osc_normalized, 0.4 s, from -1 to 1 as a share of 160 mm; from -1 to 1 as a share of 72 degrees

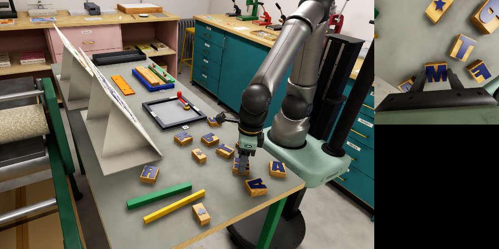R 415 123 29, 0 0 -100, -66 -75 0, 53. Base. Camera 891 556 556, -44 -72 -54, -87 50 5

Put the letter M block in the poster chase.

[0.005, -0.033, 0.140, 0.000, 0.000, 0.003, 0.19, 0.000, 0.000, 0.000]
